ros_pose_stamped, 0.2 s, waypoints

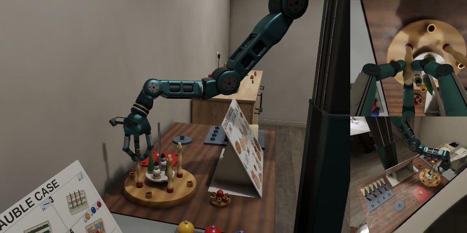R 586 206 151, 0 0 -100, -66 -75 0, 10, tips 0 -14 152, 12 7 151, -11 6 151. Base. Camera 341 1203 612, 11 -95 -29, -99 -11 -1
pose: {position: {x: 0.5861, y: 0.2062, z: 0.1514}, orientation: {x: -0.936, y: 0.351, z: 0.001, w: 0.002}}
gripper: {position: 0.0102}
thumb: {thumb_x: 0.0000, thumb_y: -0.0138, thumb_z: 0.1515}
index: {index_x: 0.0118, index_y: 0.0068, index_z: 0.1508}
middle: {middle_x: -0.0111, middle_y: 0.0064, middle_z: 0.1510}
base: {forward: 0.0000, left: 0.0000, turn_left: 0.000}

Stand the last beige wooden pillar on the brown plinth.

pose: {position: {x: 0.5862, y: 0.2063, z: 0.1443}, orientation: {x: -0.936, y: 0.351, z: -0.001, w: 0.000}}
gripper: {position: 0.0000}
thumb: {thumb_x: 0.0000, thumb_y: -0.0045, thumb_z: 0.1471}
index: {index_x: 0.0002, index_y: 0.0000, index_z: 0.1444}
middle: {middle_x: 0.0004, middle_y: -0.0007, middle_z: 0.1445}
base: {forward: -0.0001, left: 0.0000, turn_left: 0.001}
